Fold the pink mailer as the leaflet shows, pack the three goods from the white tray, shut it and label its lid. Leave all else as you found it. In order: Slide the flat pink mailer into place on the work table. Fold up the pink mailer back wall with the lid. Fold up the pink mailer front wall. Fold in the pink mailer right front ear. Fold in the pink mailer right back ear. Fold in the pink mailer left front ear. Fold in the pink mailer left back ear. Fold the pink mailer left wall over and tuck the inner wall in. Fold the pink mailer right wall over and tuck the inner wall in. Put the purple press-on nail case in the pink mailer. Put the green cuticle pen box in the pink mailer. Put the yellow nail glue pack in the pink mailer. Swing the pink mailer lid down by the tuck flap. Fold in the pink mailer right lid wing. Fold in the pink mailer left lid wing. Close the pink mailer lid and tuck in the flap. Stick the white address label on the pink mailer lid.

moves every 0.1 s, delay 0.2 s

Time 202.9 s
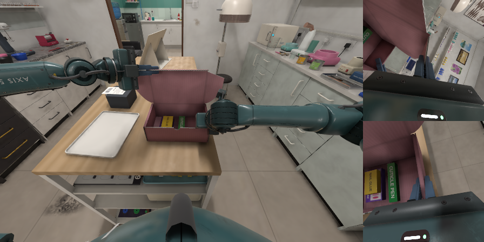C542 R528596347501576565600500499009e602550299 L482547364577518562501404528002e385526279 E500541

L498503501519499500500
L499504502520499500500
L499504502520500500500
L499504503520500500500
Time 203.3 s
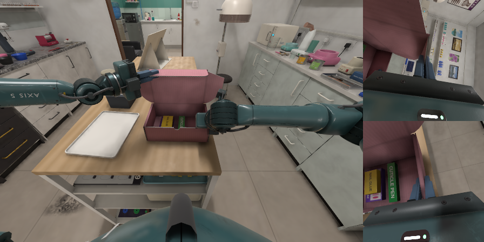C542 R528596347501576565600500499009e602550299 L482549363577500564500400500002e386526280 E500541

L499503503520500500500
L499503503519499500500
L499503503517499500500
L499502503514500500500
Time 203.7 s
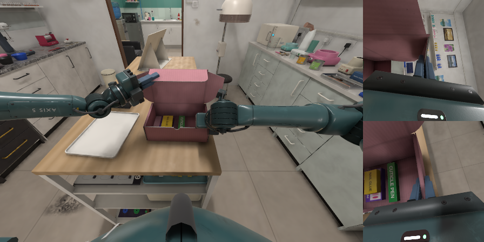C542 R528596347501576565600500498009e602550299 L482552363577481561499404472002e388532284 E500541

L498500503509500500500
L498498502504500500518
L499496501498500500500
L499497501493500501518
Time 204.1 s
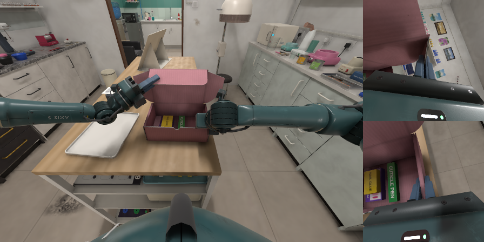C542 R528596347501576566600500499009e602550299 L482553364576470557499411455002e390537287 E500541

L499498500490500501500
L499498500488499500509
L499497500485499500500
L499495499483500501509
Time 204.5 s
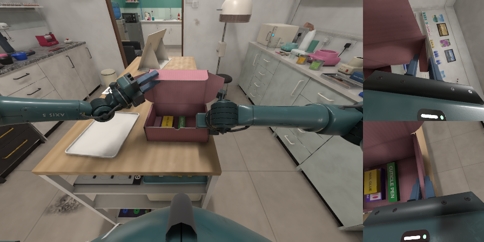C542 R528596347501576565600500498009e602550299 L481552364577475559499407462026e388535286 E500541

L498494498482500501500e495485490
L498494498482500500507e496484490
L497494497482500500500e496487490
L495493496483500501500e493492488
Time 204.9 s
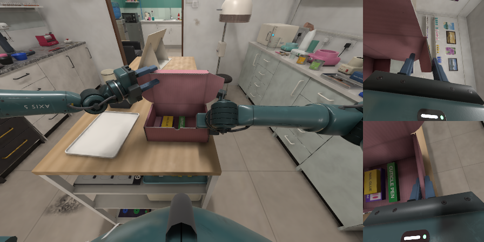C542 R528596347501576565600500499009e602550299 L481550363576491564500401487043e386530281 E500541

L492491494484500500500e491499487
L491492493484500500500e487517489
L488491493484500500500e487525489
L485490492483500501500e490516490
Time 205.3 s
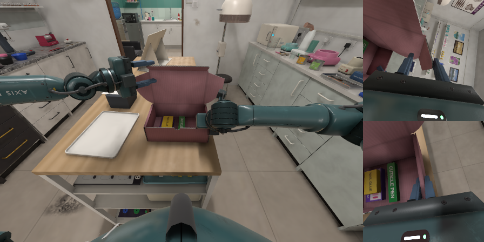C542 R528596347501576565600500499009e602550299 L478547361576509564500401513050e383526276 E500541

L486489491484500501500e494505492
L490491491486500500500e496498493
L493494495491500500500
hold
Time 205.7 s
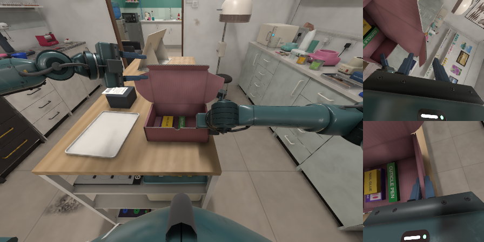C542 R528596347500576565600500499009e602550299 L473542358576525560502407537050e379533272 E500541

hold
R500500500500500501531 L500501500499500500500
R500500500500500500500 L496500499495500501500
R500498499 L492499499490499503497
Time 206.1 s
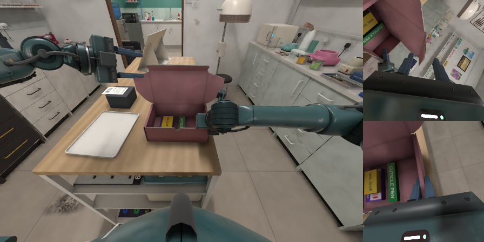C542 R528596347500576565600500499009e602550299 L471541356576530558502410544050e378532271 E500541

R500487495 L489499499486497504500
R502474490499501501500 L487500499483497505496
R504465487497504502500 L485500499482497505500
R507462489495507504500 L485500498482497505500
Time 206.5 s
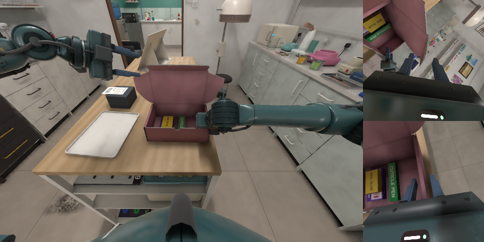C542 R528594346501576565600500499038e602549298 L468541356574541554504418557047e379530271 E500541

R509469495493510507500 L486500499482497506500
R511479501492512509500 L487500500483497506496
R511483505492513509500 L488502502482497505500
R510485506492513509500 L489504505482497505500
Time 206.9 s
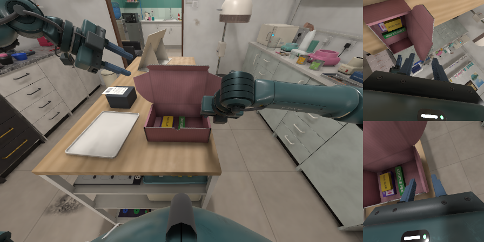C542 R531579342502580559599506489040e604542297 L461541356567560543507436577045e381525273 E500541

R511485506491512510500 L491507511482497505500e520486519
R511486506491512510500 L494510516482497505500
R511486506492513509500 L495513522483497506500
R511485506492513509500 L497518526482497506497
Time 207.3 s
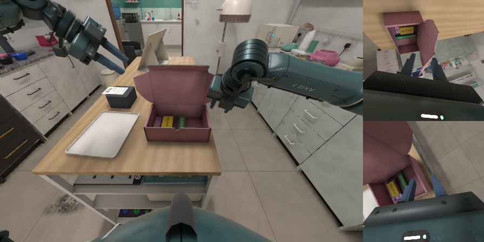C542 R536572344500588548593517468040e606540296 L456542358560575527507461592041e388520280 E500541

R511485506491512510500 L500521526483496505500
R510485506491512510500 L503523524485497505494
R509485506492513509500 L508526516490498503500
R509485506492513509500 L512527508496499501497
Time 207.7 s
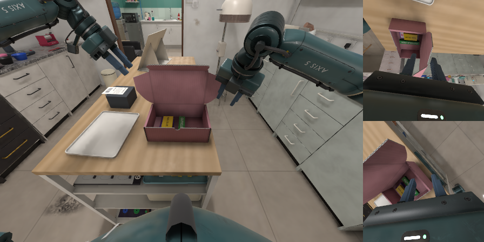C542 R541565346495593536582525448040e607538295 L455550368553584508505488599038e404519294 E500541

R509485505492512509500 L511523503499499501500
R510485505492512509500 L510518501
R509486507492513510500 L506510501
R507487508491513510500
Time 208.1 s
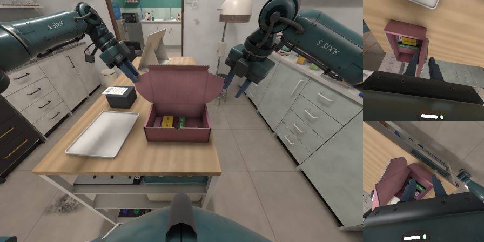C542 R545558349488596526566527430040e607536294 L459561373550587500504498600028e413523301 E500541

R504490510491512509500
R503493512492512509500
R501496514492513509500 L500500500
R499498515492513509500
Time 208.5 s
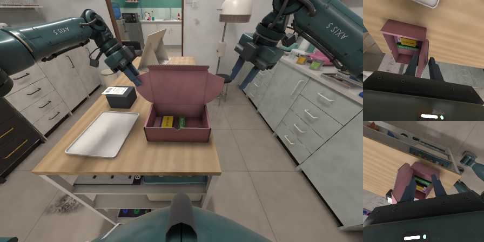C542 R548553353478596516547525416040e606535295 L461563373550587500503498600028e413524301 E500541

R497499516491512509500
R497500517491512509500
R497501517492513509500
R496501517492513509497
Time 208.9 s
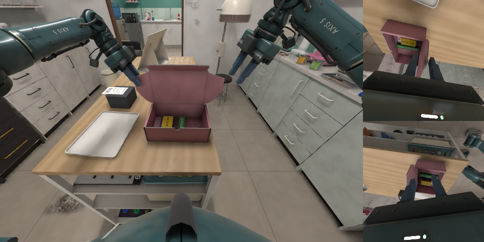C542 R548551359466594509526518405040e602535298 L461563373550587500503498600028e413524301 E500541

R494505517492512509500
R491510517493512509494
R488517512495508506500
R486522507498504503497
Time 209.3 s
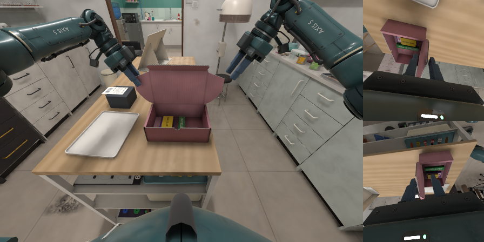C542 R546552367455589504506507400037e596536302 L461563373550587500503498600028e413524301 E500541

R487521503
R490517501
R495510500500500500500
hold
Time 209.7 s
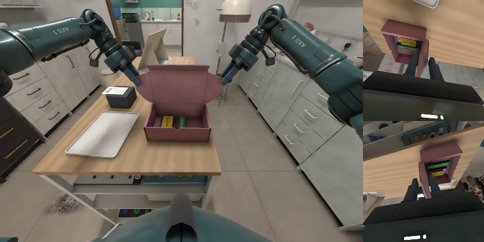C542 R540561370450586504497503400029e594540303 L461563373550587500503498600028e413524301 E500541

R500500500
R500500500500500500494 L500500500500500500494
hold
R500500500500500500494 L500500500500500500494
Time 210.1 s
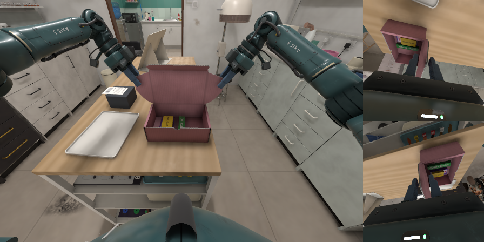C542 R539563371450586504497503400029e594542304 L461563373550587500503498600028e413524301 E500541

hold
R500500500500500500494 L500500500500500500494
hold
R500500500500500500497 L500500500500500500497
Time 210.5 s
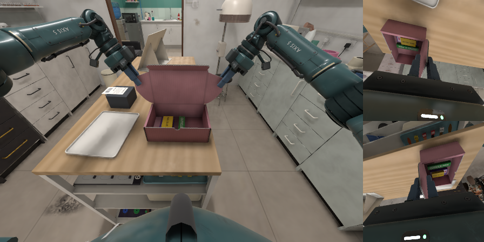C542 R539563371450586504497503400018e594542304 L461563373550587500503498600018e413524301 E500541

hold
R500500500500500500497 L500500500500500500497
hold
hold
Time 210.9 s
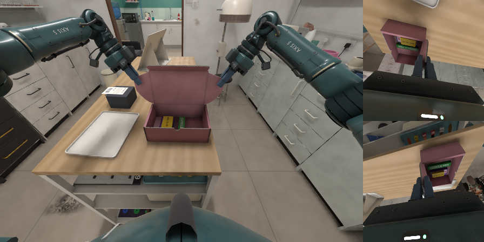C542 R539563371450586504497503400007e594542304 L461563373550587500503498600007e413524301 E500541

hold
L500500500500500500497
hold
hold
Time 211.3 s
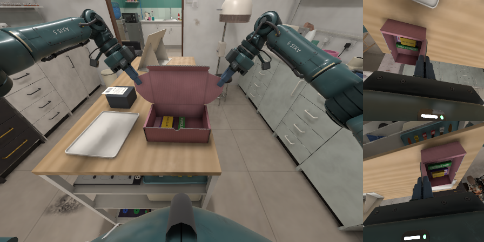C542 R539563371450586504497503400003e594542304 L461563373550587500503498600003e413524301 E500541

R500500497500507500500 L500500497500493500504
R500500495500514500500 L500500495500485499500
R499500493500517501500 L500500494501483499500
R499500494500517501500 L501500494500483499500e481490484
